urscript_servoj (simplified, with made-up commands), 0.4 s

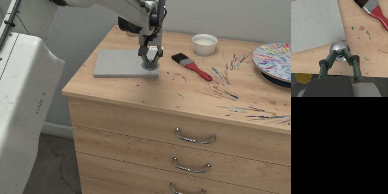R joints 5 52 122 5 73 -16, 905 -51 100, 30 5 -95, 18 -98 0, 20. Torso joints 365. Camera -126 -294 711, 78 20 -59, 25 -97 1
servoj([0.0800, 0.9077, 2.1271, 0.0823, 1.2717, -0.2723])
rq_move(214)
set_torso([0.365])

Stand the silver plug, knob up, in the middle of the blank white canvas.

servoj([-0.0146, 1.0813, 1.9770, 0.0908, 1.2643, -0.2881])
rq_move(255)
